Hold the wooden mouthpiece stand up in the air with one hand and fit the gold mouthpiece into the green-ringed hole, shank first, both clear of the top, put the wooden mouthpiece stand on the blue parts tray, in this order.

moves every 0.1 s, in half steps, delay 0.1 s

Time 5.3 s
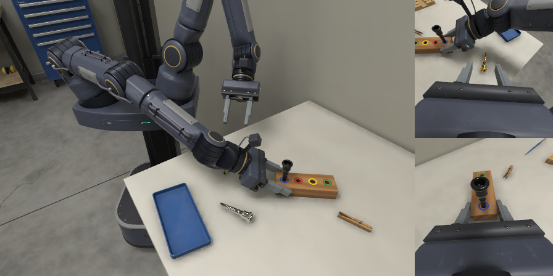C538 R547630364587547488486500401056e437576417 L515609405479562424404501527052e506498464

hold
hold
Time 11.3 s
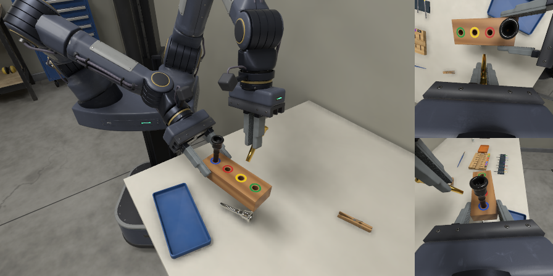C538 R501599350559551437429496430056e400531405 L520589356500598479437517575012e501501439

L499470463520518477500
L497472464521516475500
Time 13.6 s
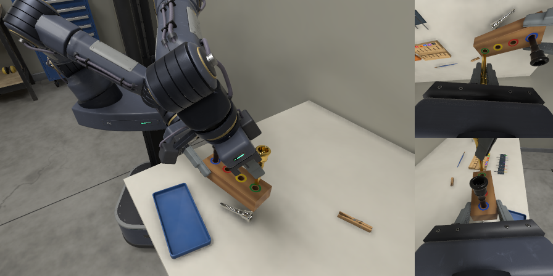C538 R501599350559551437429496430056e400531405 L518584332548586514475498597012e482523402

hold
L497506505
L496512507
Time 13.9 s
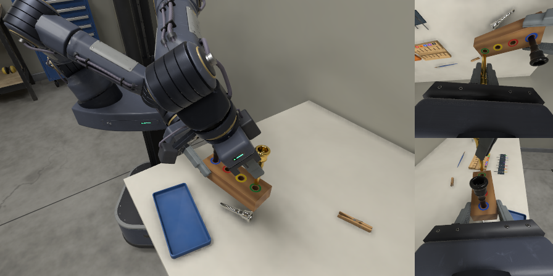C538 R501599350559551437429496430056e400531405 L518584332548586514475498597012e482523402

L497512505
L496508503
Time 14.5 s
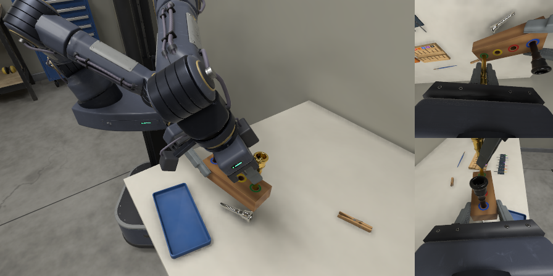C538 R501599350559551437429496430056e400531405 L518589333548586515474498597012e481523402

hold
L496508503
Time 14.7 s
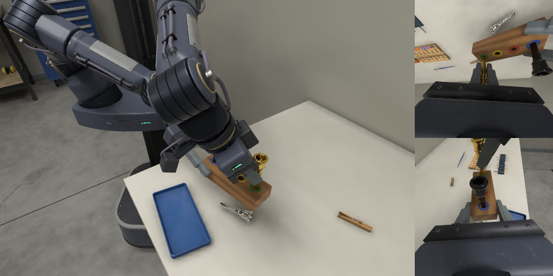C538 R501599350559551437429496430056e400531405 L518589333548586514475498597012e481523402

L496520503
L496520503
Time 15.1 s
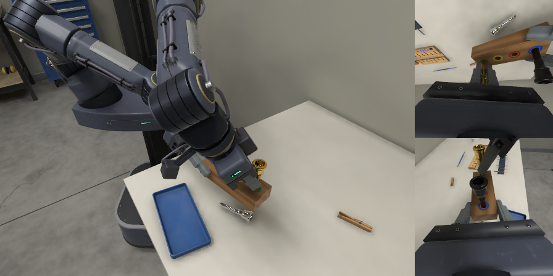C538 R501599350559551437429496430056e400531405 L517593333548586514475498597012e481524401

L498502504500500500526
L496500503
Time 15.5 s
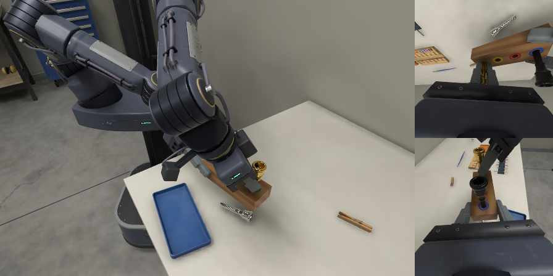C538 R501599350559551438429496430056e400531405 L517594333548586514475498597016e481524401

hold
hold
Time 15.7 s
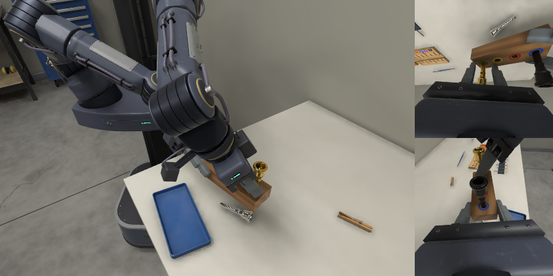C538 R501599350559551438429496430056e400531405 L517594333548586515475498597038e481524401

hold
hold
L489480499
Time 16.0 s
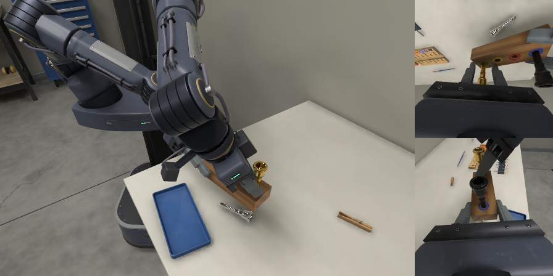C538 R501599350559551438429496430056e400531405 L517594333548586515475498597038e481524401

L477460497
L466444495
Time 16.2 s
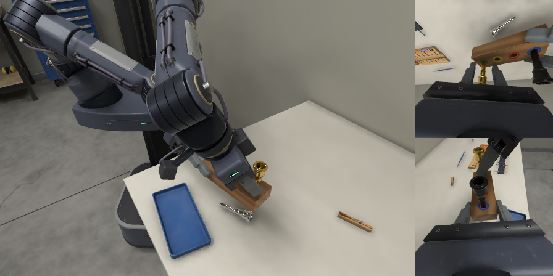C538 R501599350559551438429496430056e400531405 L516591332548586514475498597038e481524401

R496498503 L463434493
R482506504497506496500 L457430495
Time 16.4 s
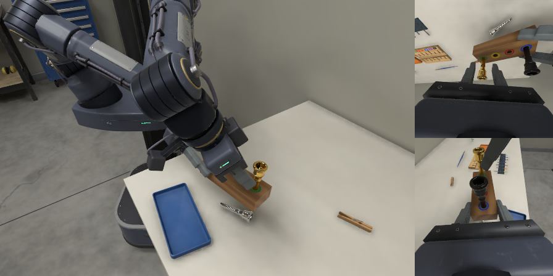C538 R501599350559551438429496430056e400531405 L512585332548586514475498597038e479524401

R463516505497514496500 L455430496
R442526507498522495500 L461440497
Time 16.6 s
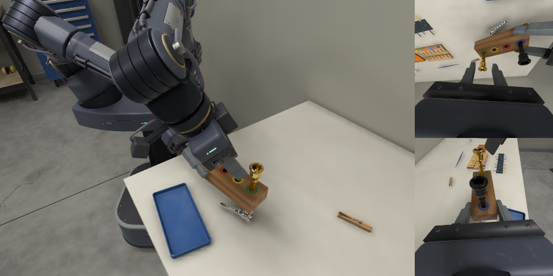C538 R497601350556550434425497434056e398532404 L506575330548586514475498597038e476524401

R427532508498528495500 L473458499
R417540510498530495500 L486480501500500500500
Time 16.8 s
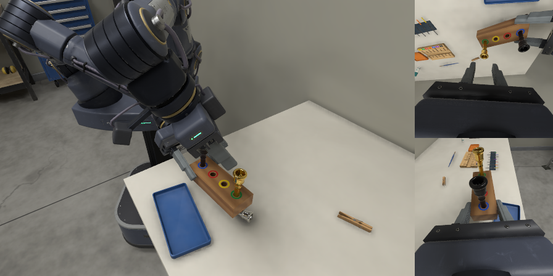C538 R491604351552549430420498439056e396533403 L504571330548586514475498597038e475524401

R415544511498532495500
R422548510497530496500 L498498504
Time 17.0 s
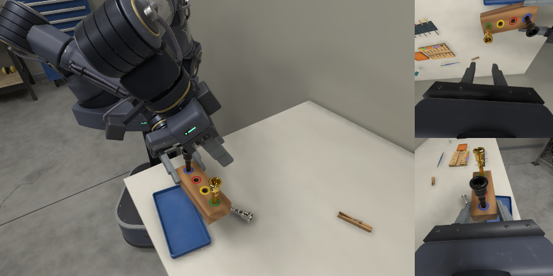C538 R482608352544548424414499449056e394534402 L503570330548587514475498597038e474525400

R436548509497524496500
R462542507497514496500
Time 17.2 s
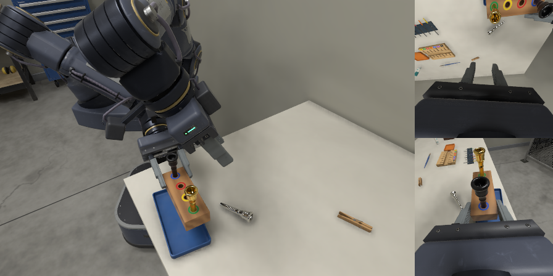C538 R474614353537547420409500459056e392536400 L503570330548587514475498597038e474525400

R485532503
R497518501e510508499
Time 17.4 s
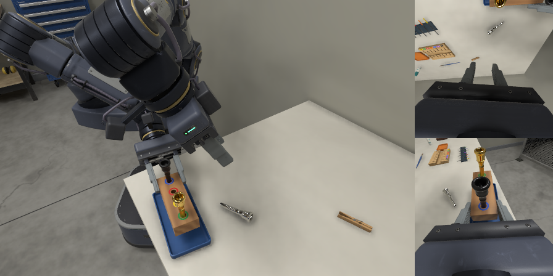C538 R471619353534547418407501462056e393540398 L503570330548587514475498597038e474525400

Re508500502
R499498502
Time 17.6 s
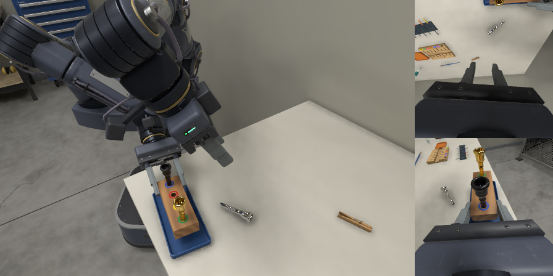C538 R471620353534547418407501462056e393540398 L503570330548587514475498597038e474525400

hold
hold
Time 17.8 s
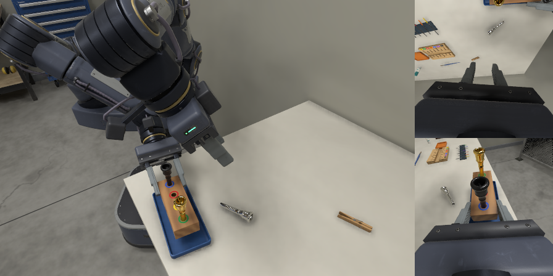C538 R471620353534547418407501462056e394540398 L503570330548587514475498597038e474525400

R498496504497500501500
hold
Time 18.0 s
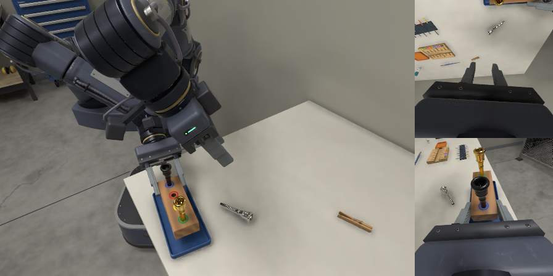C538 R471620353534547418407501462056e394540398 L503570330548587514475498597038e474525400

R499498502
R500510500
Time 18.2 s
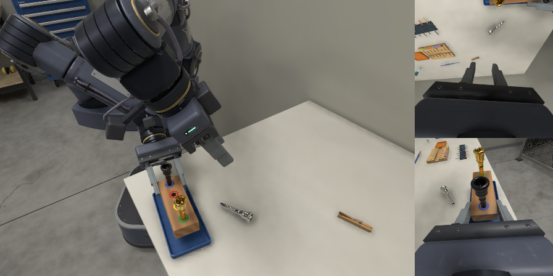C538 R471620353533547418407500462056e394540398 L503570330548587514475498597038e474525400

R497524501
R497530501
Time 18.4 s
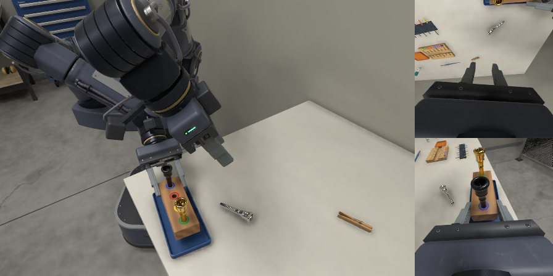C538 R471622353533546418407500462056e395541398 L503570330548587514475498597038e474525400

R499526502
R499520502
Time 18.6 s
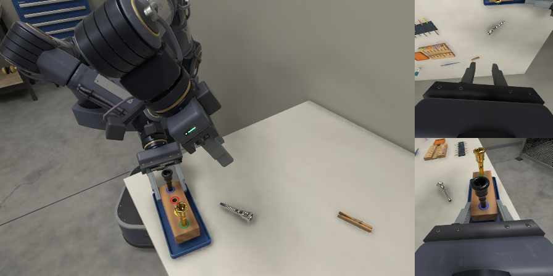C538 R471626353533546418407500462056e395544397 L503570330548587514475498597038e474525400

R499510502
R498504504
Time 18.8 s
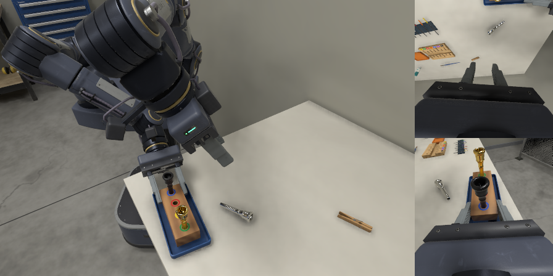C538 R471628353533546418407500462056e396546396 L503570330548587514475498597038e474525400

R499502502500500500510
R499500502500500500508
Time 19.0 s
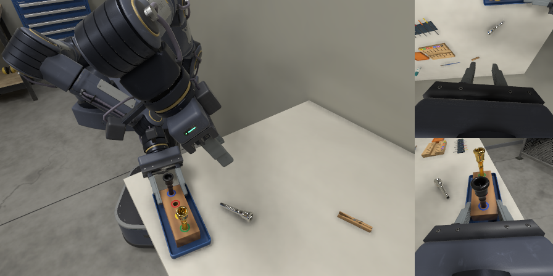C538 R471629353533547418407500462056e396546396 L503570330548587514475498597038e474525400

hold
hold
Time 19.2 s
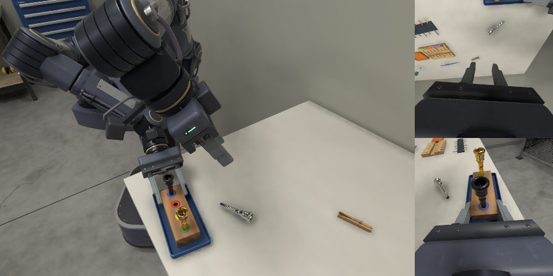C538 R471629353533547418407500462056e396547396 L503570330548587514475498597038e474525400

hold
hold
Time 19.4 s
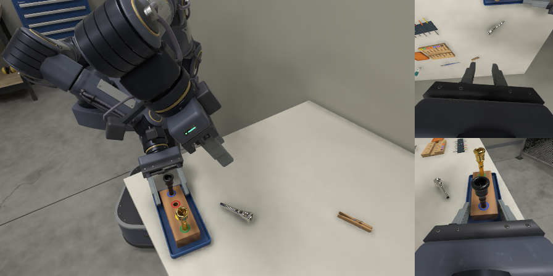C538 R471629353533547418407500462064e396547396 L503570330548587514475498597038e474525400

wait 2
R492484514
R486466529500500500504
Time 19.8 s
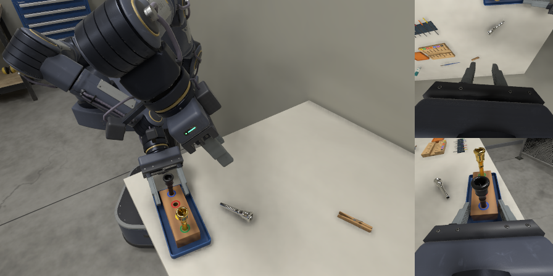C538 R471629353533547418407500462064e396547396 L503570330548587514475498597038e474525400

R483450543
R479438552500500500515
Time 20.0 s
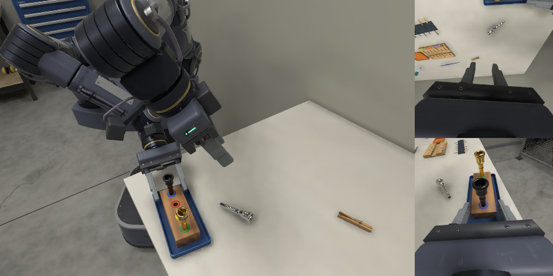C538 R470626356533547418407500462064e395544397 L503570330548586514475498597038e474525400

R476434557
R477434556500502500514
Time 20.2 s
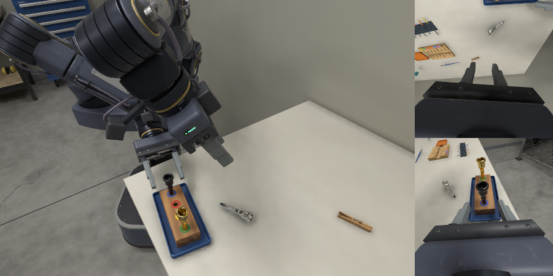C538 R468619361534547418407500462070e393538399 L503570330548586514475498597038e474525400

R481448544
R486464529500500500500
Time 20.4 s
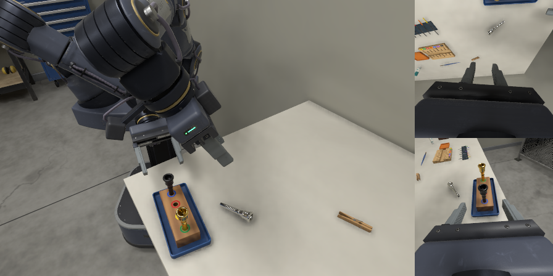C538 R465612367533547418407500462084e390531402 L503570330548586514475498597038e474525400

R494480515
hold
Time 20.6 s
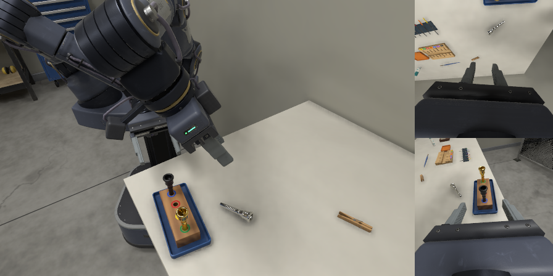C538 R464608371533547418407500462084e389528404 L503570330548587514475498597038e474525400

hold
hold
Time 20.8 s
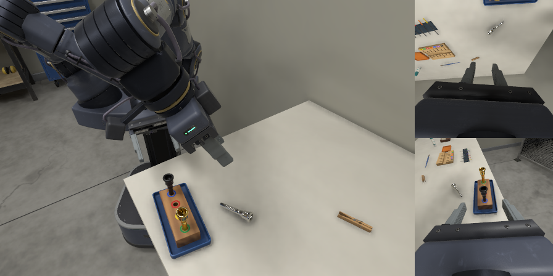C538 R464607371533547418407500462084e388527405 L503570330548586514475498597038e474525400

hold
hold
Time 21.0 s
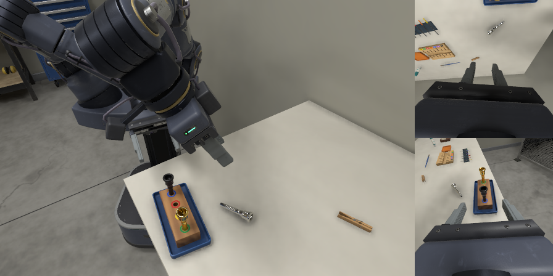C538 R464607371533547418407500462084e388527405 L503570330548586514475498597038e474525400

hold
hold
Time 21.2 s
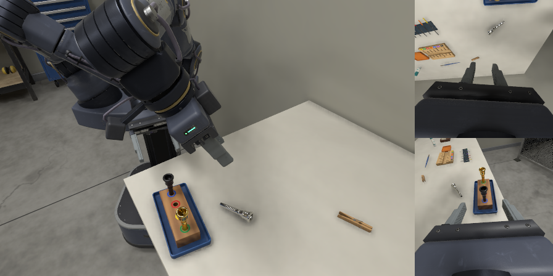C538 R464607371533547418407500462084e388527405 L503570330548586514475498597038e474525400

hold
hold
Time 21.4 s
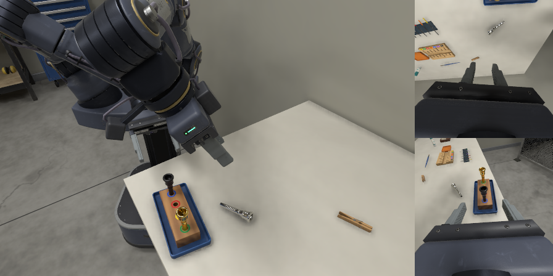C538 R464607371533547418407500462084e388527405 L503570330548586514475498597038e474525400

done
